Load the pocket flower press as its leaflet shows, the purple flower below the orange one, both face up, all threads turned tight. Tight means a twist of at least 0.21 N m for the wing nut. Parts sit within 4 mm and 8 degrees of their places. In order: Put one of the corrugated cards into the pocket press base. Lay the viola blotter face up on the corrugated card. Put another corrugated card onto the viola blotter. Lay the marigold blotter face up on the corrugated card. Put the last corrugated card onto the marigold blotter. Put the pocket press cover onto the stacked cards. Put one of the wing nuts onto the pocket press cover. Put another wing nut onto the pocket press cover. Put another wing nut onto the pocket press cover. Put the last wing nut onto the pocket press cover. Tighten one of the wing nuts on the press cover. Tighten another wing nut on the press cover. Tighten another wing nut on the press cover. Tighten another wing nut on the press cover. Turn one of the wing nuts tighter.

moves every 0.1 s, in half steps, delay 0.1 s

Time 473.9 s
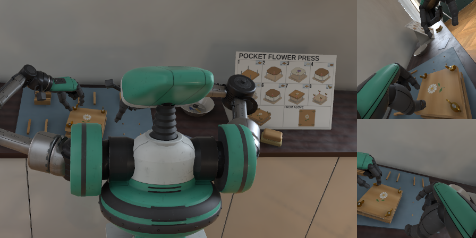C536 R484751595464592518513486598041t515509624i515585626m506543575r490540566l479539559e577718588 L442765617533592521417538460016t514478625i515437625m506456574r490460566l479461559e392726520

R532474488508502502500 L474468472514492516500t501512499i500482500
R516488494 L473472470516490519500t501513500i500486500
L475470470516490519500
L476474473514492518500t500504500
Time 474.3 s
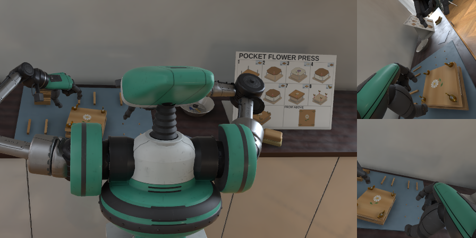C536 R490747593463590523515481597041t515509624i515585626m506543575r490540566l479539559e584715586 L436758611518593532414531459038t515490625i515417625m506456574r490460566l479461559e390723509

L479476478510494515500
L486482484508496510500i500499500
L491488487506498508500
L494494492503498505500
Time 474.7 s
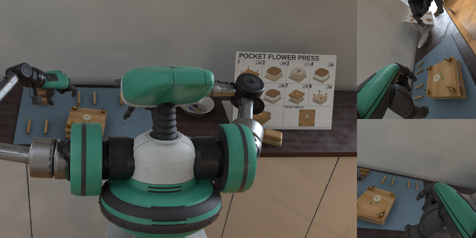C536 R489747593463590523515482597041t515509624i515585626m506543575r490540566l479539559e584715586 L431753607507591541413526457041t515492624i515415625m506456574r490460566l479461559e389723499

hold
hold
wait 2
R501500498
R501498496 L501500498
